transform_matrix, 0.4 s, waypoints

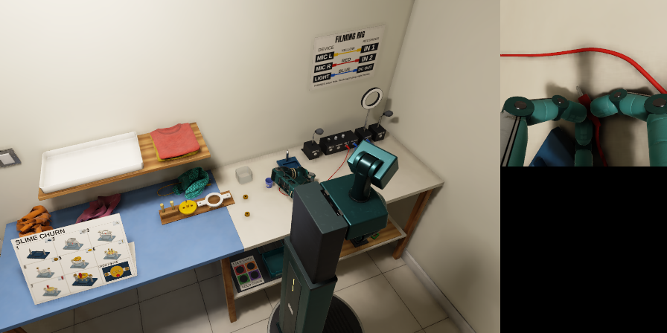R 179 554 809, 61 0 -79, -79 1 -61, 8, tips 0 -6 135, 15 9 136, -12 7 136. Base. Camera -544 -623 2196, 23 70 -68, 94 -33 -2
matrix: -0.003 -0.794 0.607 0.179 -1.000 0.006 0.004 0.554 -0.007 -0.607 -0.794 0.809; gripper: 0.008; thumb: 0.000 -0.006 0.135; index: 0.015 0.009 0.136; middle: -0.012 0.007 0.136
base: 0.000 0.000 0.000

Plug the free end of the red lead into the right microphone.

matrix: -0.003 -0.795 0.607 0.180 -1.000 0.006 0.004 0.555 -0.007 -0.607 -0.795 0.808; gripper: 0.000; thumb: 0.000 -0.006 0.134; index: 0.010 0.006 0.133; middle: -0.007 0.004 0.133
